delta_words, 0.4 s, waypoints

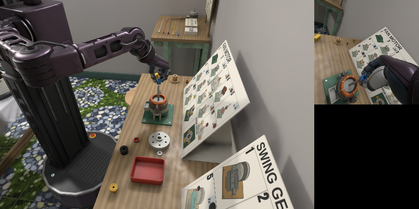R 8 402 646, 0 100 0, 92 0 40, 11, tips 13 26 104, 20 49 105, 6 51 105, -9 35 49, -18 34 45. Base. Camera 578, 0 63 78, 100 0 0

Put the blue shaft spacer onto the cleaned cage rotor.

R left 1 down 10 near 1 close 11t501509498i499495499m500497499r500500500l500501500 B500500500
